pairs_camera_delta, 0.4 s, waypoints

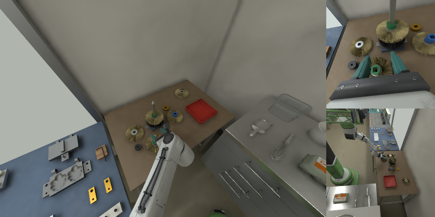R -31 144 619, -47 -14 87, 82 -45 37, 56. Base. Head -31 50. Camera 649, 0 -64 -77

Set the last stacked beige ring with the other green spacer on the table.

position x=-7 y=-107 z=+31 rotation rx=+0.0 ry=-0.4 rz=+0.3 | base forward=+0 left=+0 turn_left=+0.0
